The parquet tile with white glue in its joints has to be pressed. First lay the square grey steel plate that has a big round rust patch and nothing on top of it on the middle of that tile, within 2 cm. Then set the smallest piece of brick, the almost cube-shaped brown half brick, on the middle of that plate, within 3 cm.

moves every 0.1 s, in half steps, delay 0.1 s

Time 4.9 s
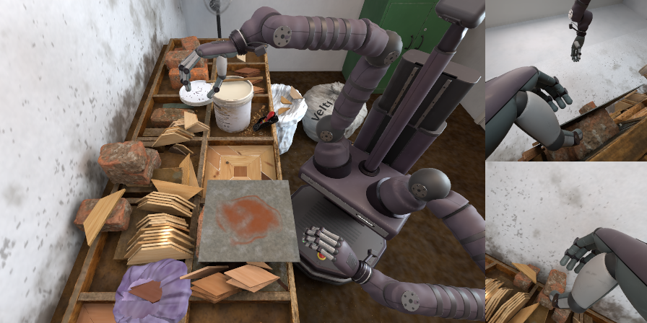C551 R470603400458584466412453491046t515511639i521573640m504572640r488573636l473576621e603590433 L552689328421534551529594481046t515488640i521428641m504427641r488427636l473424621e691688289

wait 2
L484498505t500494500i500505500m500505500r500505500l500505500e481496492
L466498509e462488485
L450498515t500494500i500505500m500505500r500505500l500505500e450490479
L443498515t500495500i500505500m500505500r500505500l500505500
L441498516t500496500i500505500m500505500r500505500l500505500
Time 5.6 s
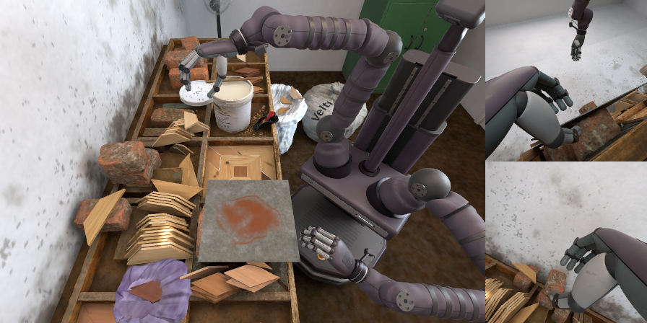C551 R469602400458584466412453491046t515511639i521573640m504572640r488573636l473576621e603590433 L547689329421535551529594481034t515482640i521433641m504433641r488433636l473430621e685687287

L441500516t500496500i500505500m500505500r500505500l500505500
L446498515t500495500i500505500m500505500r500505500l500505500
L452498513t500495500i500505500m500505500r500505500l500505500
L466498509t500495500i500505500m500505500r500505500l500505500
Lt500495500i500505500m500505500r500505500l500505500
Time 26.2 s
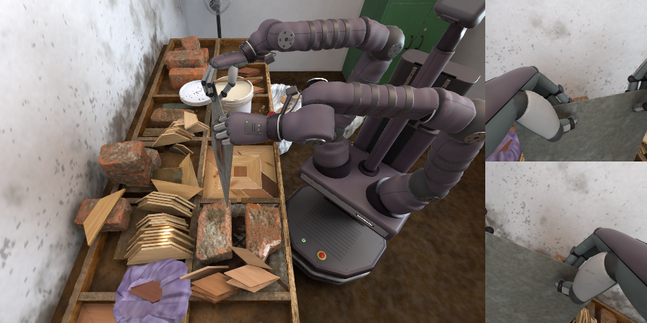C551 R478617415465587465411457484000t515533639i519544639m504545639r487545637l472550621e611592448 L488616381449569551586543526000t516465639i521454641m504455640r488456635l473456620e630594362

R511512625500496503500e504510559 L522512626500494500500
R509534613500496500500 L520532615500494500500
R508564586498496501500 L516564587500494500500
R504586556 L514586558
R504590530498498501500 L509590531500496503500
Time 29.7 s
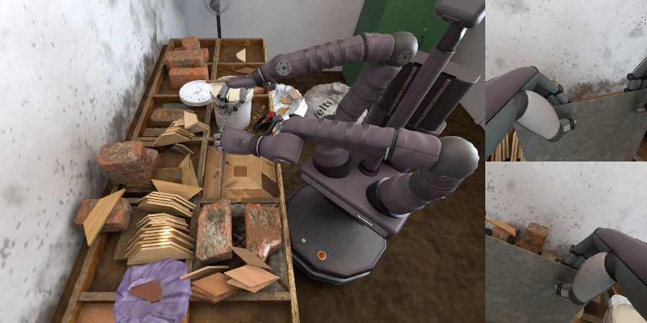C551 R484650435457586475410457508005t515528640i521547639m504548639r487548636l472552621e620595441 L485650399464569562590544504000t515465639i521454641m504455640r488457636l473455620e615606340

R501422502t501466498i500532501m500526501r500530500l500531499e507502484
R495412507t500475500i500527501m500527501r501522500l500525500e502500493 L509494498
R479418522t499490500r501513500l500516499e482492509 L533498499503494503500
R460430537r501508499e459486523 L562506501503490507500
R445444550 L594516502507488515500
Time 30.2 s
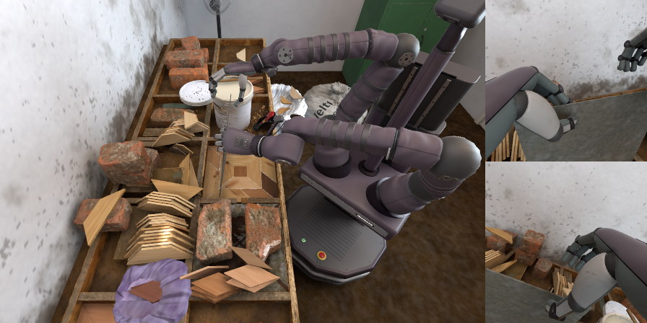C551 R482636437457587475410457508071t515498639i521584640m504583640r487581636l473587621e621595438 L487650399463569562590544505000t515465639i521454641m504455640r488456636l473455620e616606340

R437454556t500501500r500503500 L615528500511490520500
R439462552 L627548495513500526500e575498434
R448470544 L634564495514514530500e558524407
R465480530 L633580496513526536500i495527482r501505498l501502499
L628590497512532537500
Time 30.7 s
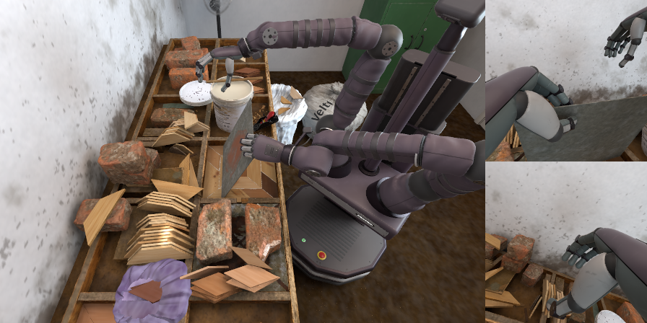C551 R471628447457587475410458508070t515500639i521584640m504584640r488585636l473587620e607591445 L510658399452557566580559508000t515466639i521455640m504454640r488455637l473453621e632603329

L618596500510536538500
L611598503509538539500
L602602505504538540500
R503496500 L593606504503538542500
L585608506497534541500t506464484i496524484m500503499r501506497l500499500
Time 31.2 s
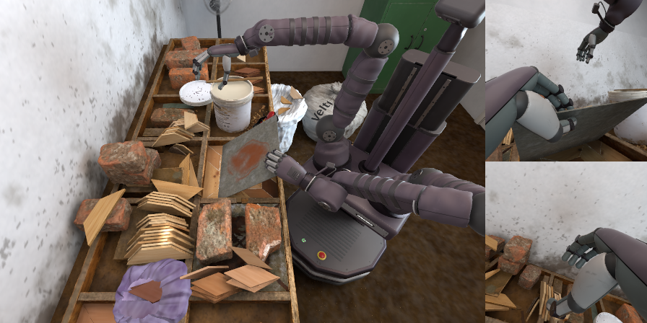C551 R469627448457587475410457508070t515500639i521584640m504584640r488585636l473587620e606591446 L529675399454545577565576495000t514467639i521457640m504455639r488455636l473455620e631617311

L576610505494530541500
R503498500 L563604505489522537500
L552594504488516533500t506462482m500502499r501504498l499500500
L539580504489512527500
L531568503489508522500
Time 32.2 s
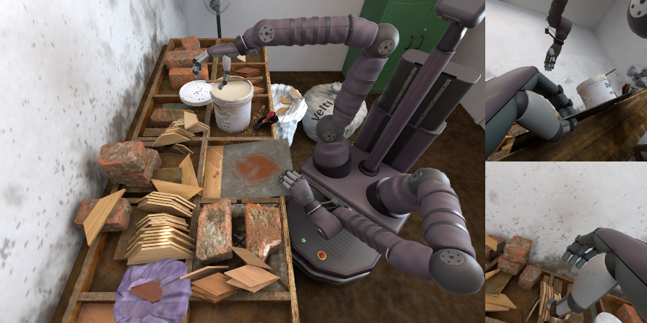C551 R469627448457587475410457508070t515500639i521584640m504584640r488585636l473587620e606591446 L544706400454537580531592475000t513468640i520458639m504456639r488457635l472454620e623652293

Lt507461482m500501500
hold
L503498500499502498500
hold
Lt508461482i497522486
Rt500494500i500507500m500507500r500506500l500506500 L503500500t506470488i498517490r500502499
Rt500482500i500519500m500519500r500518500l500518500 L504500502t502489497i499506497m500501500r500501500
Rt501481499i500522500m500522500r500522500l500518499 L506500501t500501500i500499500m500499500r500499500l500499500
Lt500503500i501497500m500497500r500497500l500496500
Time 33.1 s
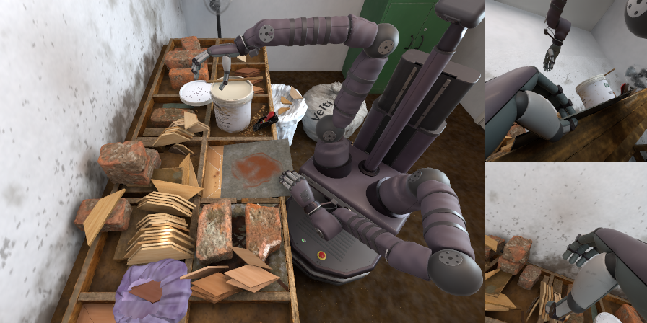C551 R469627448457587475410457508097t515486640i521598641m504598641r488598637l473602621e606591446 L545706400454537581531592475000t514469640i520456639m504455640r487457636l472454620e623653293

Rt500493498 L508498501t500505500i500496500m500495500r500495500l500494500
Rt500496499l500501500 Lt501514499i501483500m500484500r500480500l500484501
L508498501498500501500t501518499i500476500m500478500r499475501l500479501
L518496501493502501500t501513500i500479501m500481501r500481500
Rl500502499 L530496499486506498500r500490500l500490500
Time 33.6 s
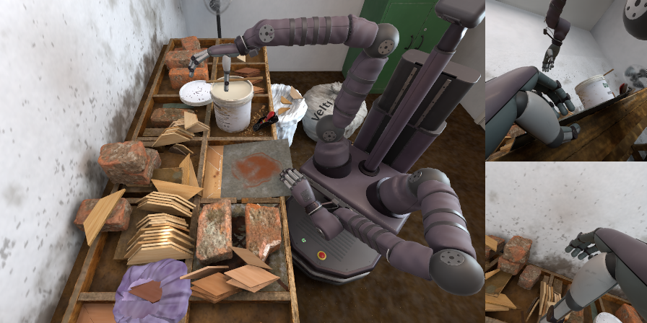C551 R469627448457587475410457508114t515476638i521608641m504608640r487609636l472608620e606591446 L546706400455538581531592474029t514483639i521439640m504438640r487437636l472437621e623652293

L540496499480508498500l500494500
L544496500479510496500m500499500
L541500503482510497500e544490488
L532500502487508497500t500499500l500499500e561546461
L533502509492512496500e581624435
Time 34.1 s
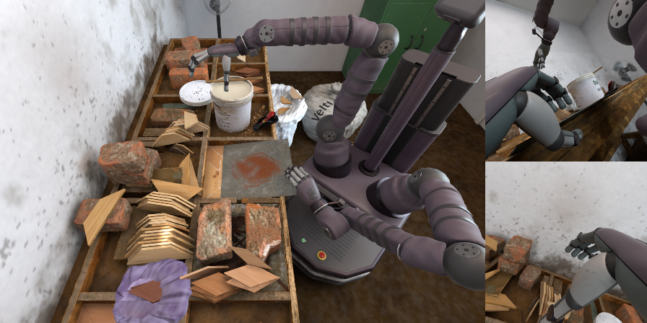C551 R469627448457587475410457508114t515476638i521608641m504608640r487609636l472610619e606591446 L552706400459547578531588463046t515489640i520428640m504428641r487427636l472426621e628644294

L536502512493514498500e602704428
L522496502492506499500e617758444
R503498500e506504513 L506492488491496502500e601720470
Re509506534 L493490482e566642490
Re513510548 L493492488e531564501
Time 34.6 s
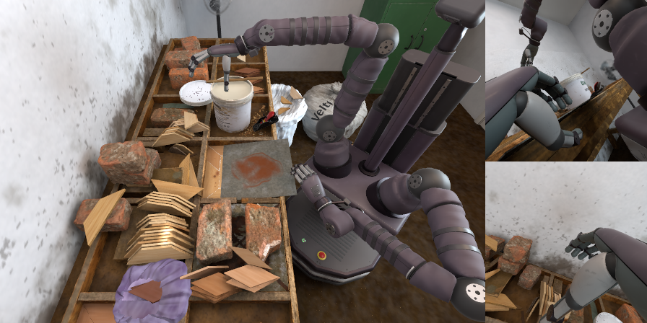C551 R469627447457587475410457508114t515476638i521608641m504608640r487609636l472610619e606591446 L558707401465552578530585456045t515488640i520428640m504428641r487427636l472425621e646678283

Re512510557 Le511524501
Re511512558
Re510512557
Re508514558
Re507516556
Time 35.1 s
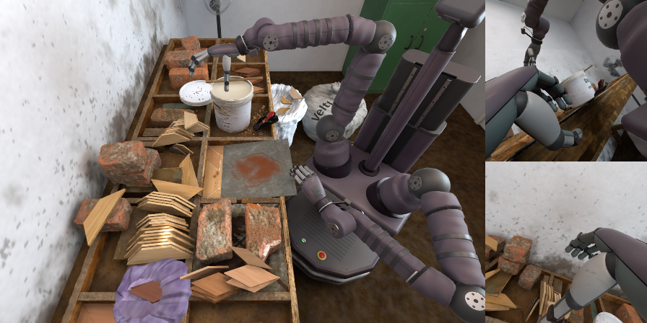C551 R470627448457587475410457508114t515476638i521608641m504608640r488609636l472610619e609593458 L557706400462553576530584456045t515488640i520428640m504428641r487427636l472425621e650686283

Re505518557
Re504520559
Re501520561
R489508496503500500500e488512546 L508498501497502500500e507504499
R468522489503502497500 L523498500490504500500e517502499
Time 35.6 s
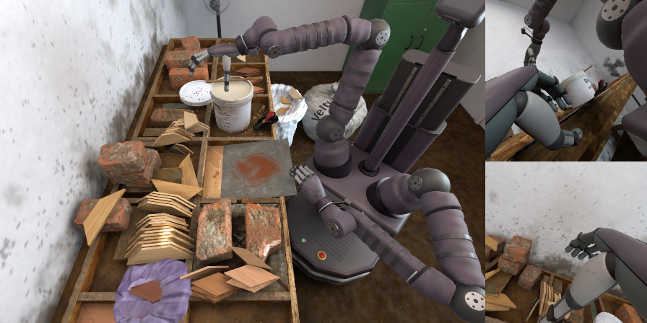C551 R469627448457587475410457508114t515476638i521608641m504608640r488609636l472610619e609597470 L557706400462553576530585456045t515488640i520428640m504428641r487427636l472425621e650686283

R441544478506502495500 L533500499480508498500e513474497
R415564468509504492500 L539504497471512495500e506426495
R396578463511504491500 L530514496471514495500e492406496
R386588461510506490500 L514530499479510496500e480430501
R383592460510506490500 L492536499487506497500e470466501
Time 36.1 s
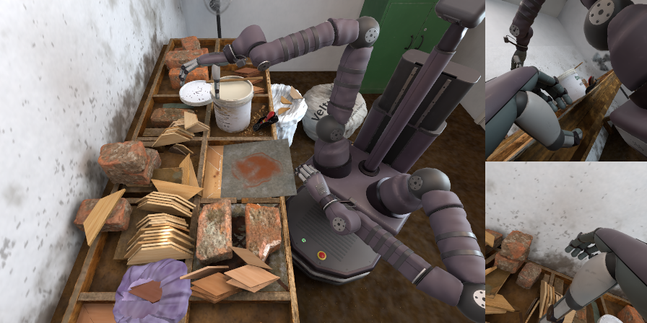C551 R459635444459589480409460508114t515476638i521608641m504608640r488609636l472610619e597593465 L562707399467563570529578444045t515488640i520428640m504428641r487427636l472425621e652679282

R383592460510506490500 L467528501e457496504
R382592459512506490500 L450518499
R381592460511506491500 L440512499497498500500
R381592460511506491500 L432510498
R379590461511506491500 L432506501497492497500r498497502
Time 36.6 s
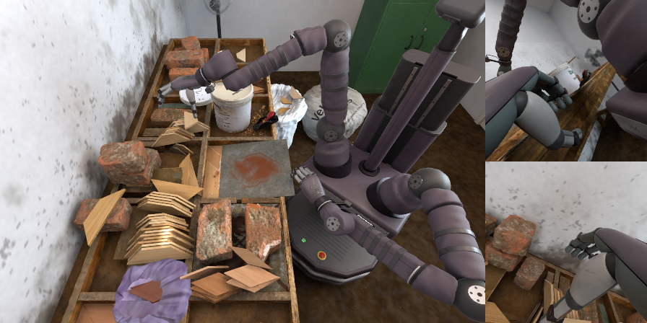C551 R436653436466593488406467508114t515476638i521608641m504608640r488609636l472610619e570593456 L558712399469566568527575439045t515488640i520428640m504428641r489430634l472425621e645676283

R379588461511506491500 L436498503497490497500r498496502
R381586460511506491500 L441494504495488497500r498495502
R382586459511506491500 L447492504495486497500r498494502
R385586459512506490500 L449496497495484497500r497491503
R396580463511504491500 L445500495495484497500r496487504
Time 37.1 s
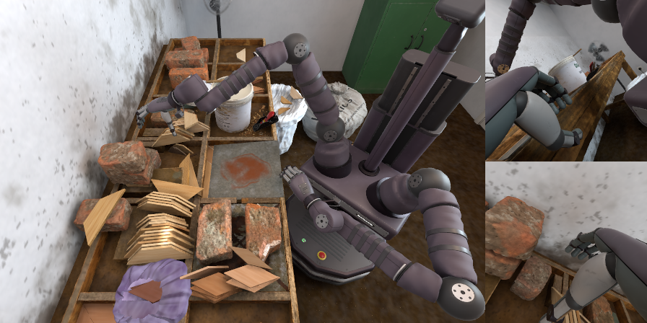C551 R411673428473596497404474510114t515476638i521608641m504608640r488609636l472610619e535610459 L546712400466569564532573439045t515488640i520428640m505429640r489432635l472425621e637680285

R414566469509504492500 L452502495495484497500r498496501
R441544478 L451504490m496493504r501502499
R466526486 Lm495489505r501504499
Lm495486506
R497502500500500500500 L497500500500500500500t500499500i500501500m494484507r500502500l500501500
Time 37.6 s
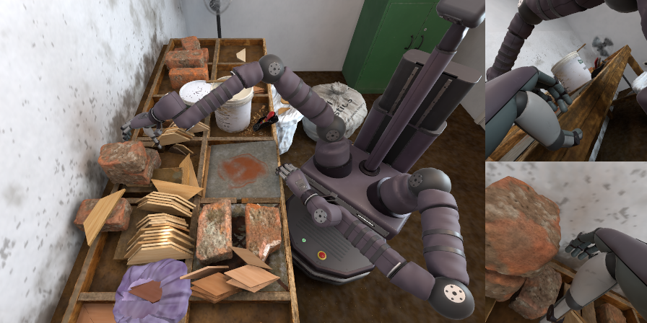C551 R399683424478597502403478511114t515476638i521608641m504608640r488609636l472610619e523621455 L544711402465569563534572440039t515488640i521428640m507440635r487426636l472425621e635683285

Lm496489505
R509492505 L536490520m499499501
Lm502504499
Lm502506498
hold
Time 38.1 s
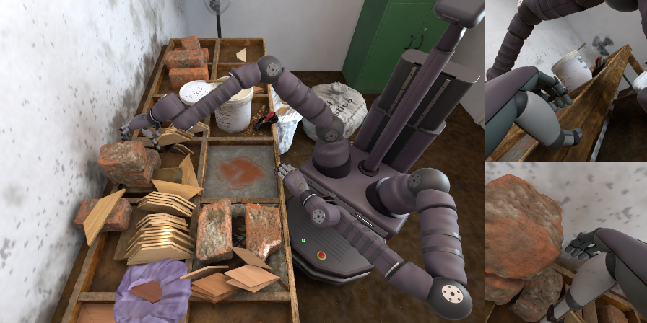C551 R398684424478597502403478511114t515476638i521608641m504608640r488609636l472610619e523621455 L543711402465569563534572440045t515487640i521429640m502425642r487428636l472426621e635683285

Rt500499500i500503499m500501500
Rt500492496i500510495m500506497r500503498l500501499
Rt500483490i500518489m500514492r500510494l499507496
Rt500481487i500519486m500519487r500517489l498515490
Rt500485487i500515488m500513490r500519487l498518486
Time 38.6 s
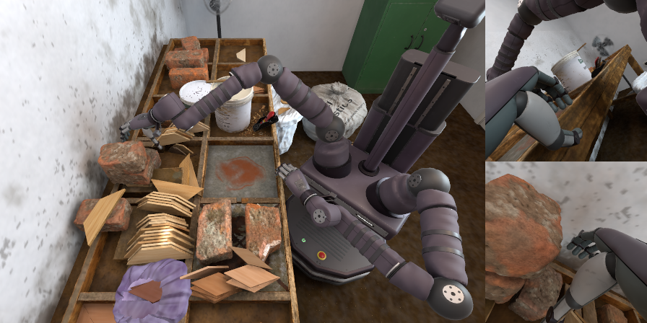C551 R398684424478597502403478511114t515463631i521622632m504618635r487616632l472615616e523620455 L544711402465569563534572440043t515487640i521429640m504429641r487428636l472426621e635683285

Rt500492492m500512491r500511491l498512490
Rr500508494l499509491
hold
Rt500500501i500498502m500498502r500499502l500499501
R497514500500500497500t500510509i500488510m500488510r500488510l501490509 L509484498
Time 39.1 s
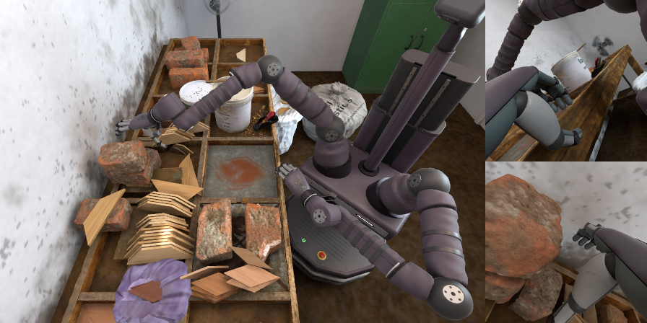C551 R398684424478597502403478511114t515452620i521633623m504634623r487633620l469633601e523620455 L544711402465569563534572440043t515487640i521429640m504429641r487428636l472426621e635683285

R488536502499500493500t500511510m500488510r500488510 L521464494
R481558502500500487500t500509507i500488509m500488509r500488508l501491508 L534440478500498500500
R478570505499500486500t500504503i500495504m500494504l501497502 L544424459501496502500
R483570504500500487500t500502501i500495503m500495502l501496503 L549416440501494502500
R487564503500500490500t500505503i500497502m500498501l501496503 L553412426504492502500e614394495
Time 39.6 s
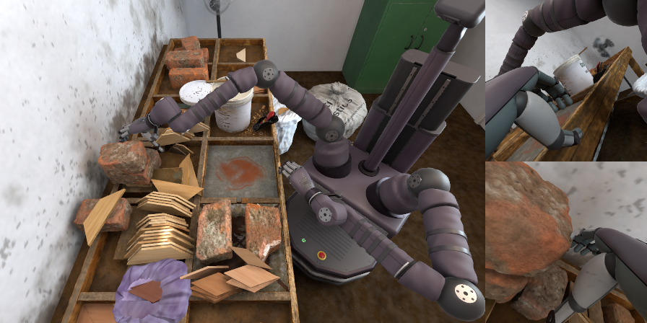C551 R395692424484599502402484511114t515464631i521619635m504618636r487617632l471620613e517628454 L548702398464569563535572440043t515487640i521429640m504429641r487428636l472426621e644673283

R494556502t500503501i500495502m500497501 L553414419504490502500e623390506
R498552501t500496497i500499500m500500501l500501499 L552418417504490502500e626394516
R500548500t500501500 L545430428e606408523
R503550500t500511505i500494501m500497500 L534446444501494502500e583430523
R508542501499500498500t500525510i499486504m500492501 L524464463e553454519
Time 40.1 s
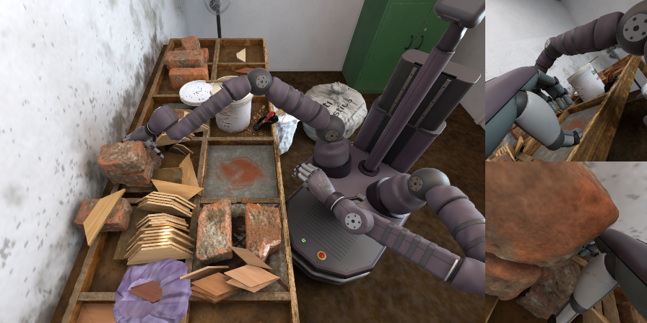C551 R394703425488599502401488511114t515465631i521615637m504616637r487617632l472615616e514632453 L556688384459567562537574444043t515487640i521429640m504429641r487428636l472426621e663657284

R517534502t500496498i500503500m500501500 Le532472511
R524526501t500493497i500505500m500501501r500497502
R526522500500500497500t500489495i500508497m500505499r500500501l499505497
R521514501500500497500i500503499
Rt502498499r500501499
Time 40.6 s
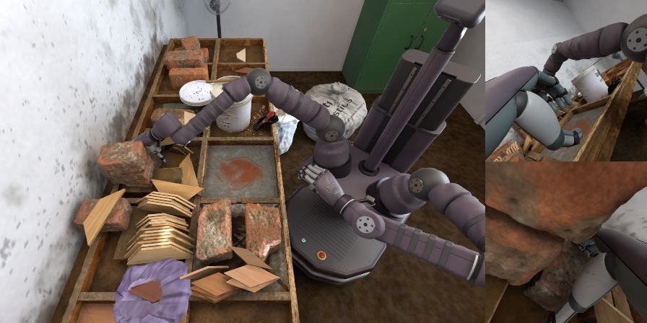C551 R396710425488599501401488511114t515470634i521617637m504616637r488616633l472615616e514632454 L559683380458567561538574445043t515487640i521429640m504429641r487428636l472426621e670651287

R510504500t502499500l500500499
Rt499500500i500496501m501498500l500499500
Ri500495501m501497500
Rt499500500
Ri500495502m500497501
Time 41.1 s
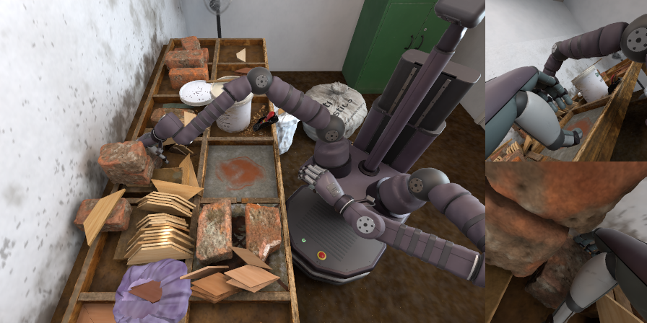C551 R398711425489599501401489511114t515469633i521619636m504617636r487617632l471617614e515631454 L559683380458567561538574445043t515487640i521429640m504429641r487428636l472426621e670651287

hold
Ri500496502
Ri500496502 L504498499
hold
hold
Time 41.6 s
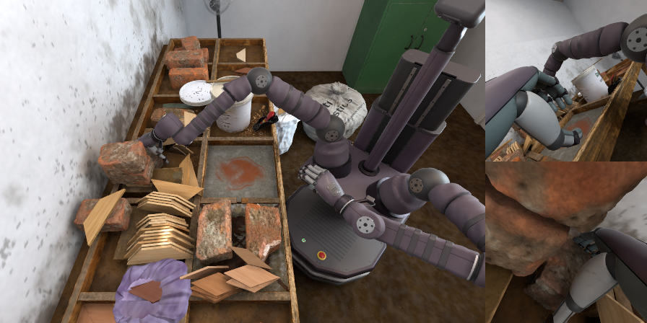C551 R398711425489599501401489511114t515469634i521616637m504615637r487617632l471617614e515631454 L559683379458567561538574445043t515487640i521429640m504429641r487428636l472426621e670650287

Rm500501500
hold
hold
Ri500498500
Rt500504503m500495503r500495503l501496503
Ri500500501
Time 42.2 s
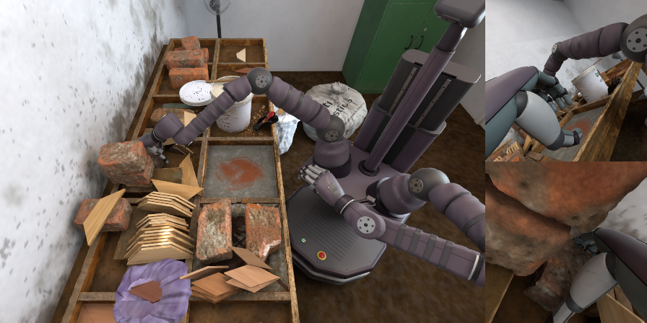C551 R398711425490599501401490511114t515469633i521614638m504616637r487617632l471617614e515631454 L559683379458567561538574445043t515487640i521429640m504429641r487428636l472426621e670650287

Rt500506503i500501500m500495503r500495503l501496503
Rt500507503m500499500r500495501l500496503
Ri500501499m500500499r500495501l500496503
Rr500500501l500496502
Rr500501500
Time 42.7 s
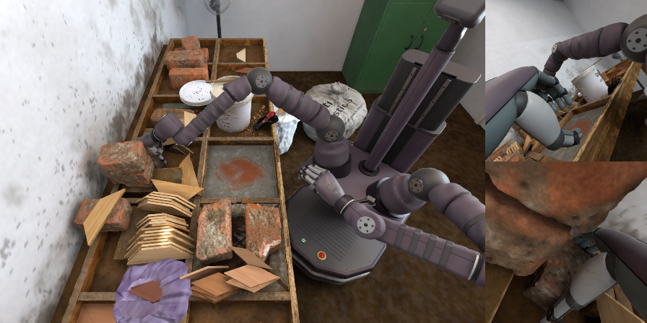C551 R398711425490599501401490511114t515478638i521615637m504612639r487610636l472610619e515631454 L559683379458567561538574445043t515487640i521429640m504429641r487428636l472426621e670650287

Rt500507501l501495501
Rl500496500
Rt499506500
Rt499505500
Rt500505500l500498499
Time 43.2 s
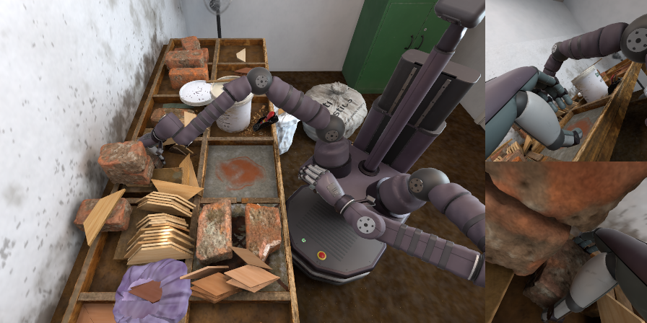C551 R398711425490599501401490511112t515487640i521616637m504612639r487611636l472601621e515631454 L559683379458567561538574445043t515487640i521429640m504429641r487428636l472426621e670650287

Rt500506500l500496499
Rt500501500i500499500l500499500
Rt500514502i500492502m500496501r500498500l500512498
Rt501531501i499483503m500491501r500496501
Rt502545498i499477503m500487501r500494501
Rm500487501
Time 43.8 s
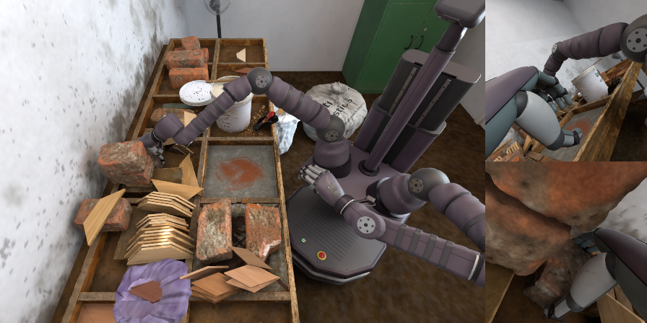C551 R398711425490599501401490511104t515492640i521612638m504611639r487611635l472610619e515631454 L559683379458567561538574445043t515487640i521429640m504429641r487428636l472426621e670650287

Rt501543497i500477504m500485501r501493501
Rl500501500
hold
hold
hold
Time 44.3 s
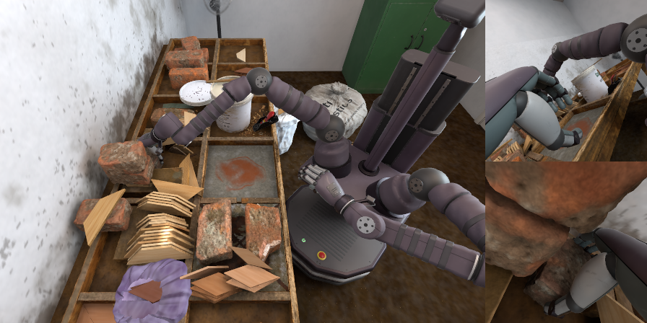C551 R398711425490600501401490511103t516495641i521613638m504612639r487611635l472609619e514632454 L559683379458567561538574445043t515487640i521429640m504429641r487428636l472426621e670650287

hold
hold
R506484501t499540496i500474504m500483501
R510468502
R519446505
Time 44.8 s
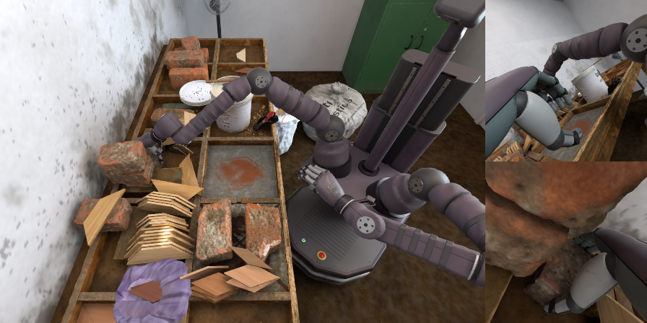C551 R398711425491600501401491511103t516495641i521613638m504612639r488611635l472610619e515631454 L559683379458567561538574445043t515487640i521429640m504429641r487428636l472426621e670650287

R528426506e531458513
R533416506
R532418505
R524440504
hold
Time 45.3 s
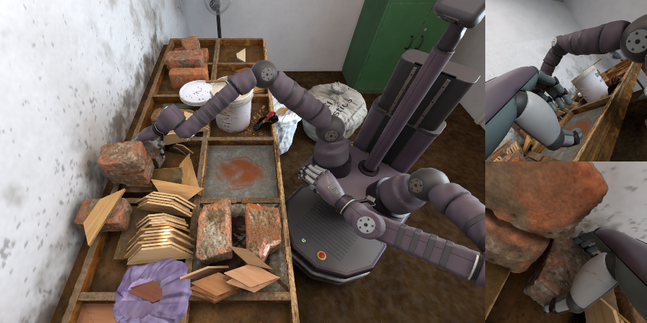C551 R403701426490600501401490511103t516495641i521613638m504612639r488611635l472610619e520625456 L559683379458567561538574445043t515487640i521429640m504429641r487428636l472426621e670650287

hold
R504486499
hold
hold
hold
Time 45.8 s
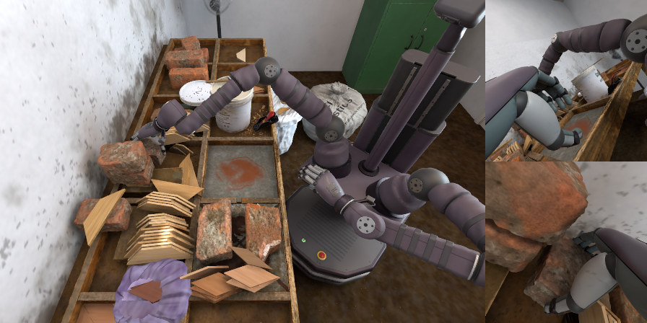C551 R404698426490600501401490511103t515495641i521613638m504612639r488611635l472610619e522623457 L559683379458567561538574445043t515487640i521429640m504429641r487428636l472426621e670650287

hold
R502488499
Rt499541496i499477503m501484501r500492502
R502488499500500503500
hold
Ri499476503r500490502
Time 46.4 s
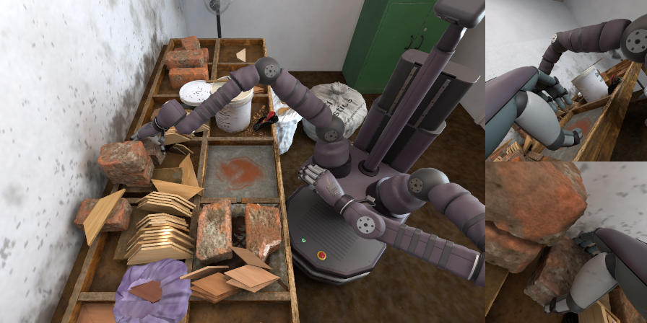C551 R404697426490600501401490511103t515495641i521613638m504612640r487611636l472610619e521623456 L559683379458567561538574445043t515487640i521429640m504429641r487428636l472426621e670650287

hold
hold
R524474501
R548458502
R576438505
R596430505
